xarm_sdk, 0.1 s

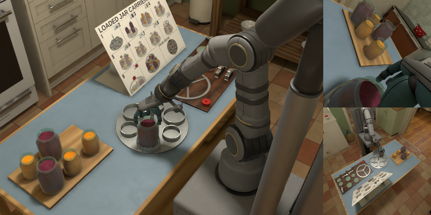R 406 -5 910, 0 1 -100, 83 56 0, 43, tips 13 2 105, 13 76 106, 5 38 53. Base. Camera -144 688 1816, 42 -59 -69, -81 -58 0
arm.set_servo_cartesian([406.2, -5.2, 910.4, 179.9, -0.4, 124.3])
arm.set_gripper_position(448)
arm.move_thumb(12.9, 1.7, 104.6)
arm.move_index(12.9, 75.9, 105.6)
arm.move_middle(5.1, 37.8, 52.6)
base.move(0.0, 0.0, 0.0)

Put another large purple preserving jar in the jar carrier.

arm.set_servo_cartesian([420.8, 9.7, 940.3, 179.9, -0.3, 122.3])
arm.set_gripper_position(542)
arm.move_thumb(12.9, -4.9, 104.6)
arm.move_index(13.0, 82.3, 105.5)
arm.move_middle(5.1, 36.8, 57.3)
